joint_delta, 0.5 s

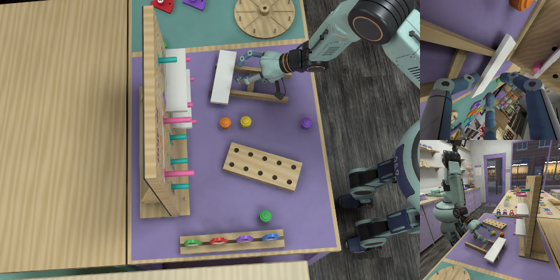R joints 43 51 111 -39 -45 14, 502 -357 73, 78 -18 -59, 58 -13 80, 43, tips 0 -30 147, 25 14 146, -25 15 147. Torso joints 302. Base. Camera 573 342 1368, 3 -35 -94, -100 6 -6

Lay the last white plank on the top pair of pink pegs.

R496508488504512502501i500500500m500500500 B500500500
